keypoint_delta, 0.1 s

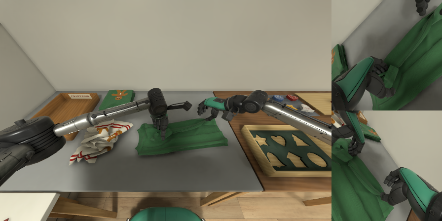R 189 399 370, -10 99 13, -59 -17 79, 27, tips 15 27 124, 21 68 125, 4 68 125, -13 67 121, -27 69 109. L -11 443 303, 1 94 -35, 0 -35 -94, 60, tips 15 -9 124, 21 -84 125, 4 -84 125, -12 -85 122, -27 -87 109. Base. Head 0 36. Camera 481, 0 70 71, 100 0 0

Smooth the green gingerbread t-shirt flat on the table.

R485501498489500512489499495t501506499i500497500m500498500r500498500l500498500 L500500500500502504500499496t500499500m500501500r500500500l500500500 B500500500
